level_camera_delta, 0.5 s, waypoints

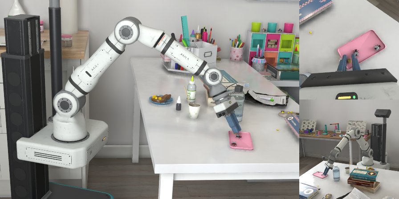R 364 637 1548, 46 84 -28, -54 1 -84, 15. Base. Camera 662, 1 32 95, 100 -4 0

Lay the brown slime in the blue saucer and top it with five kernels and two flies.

R500495500499500500494 B500500500
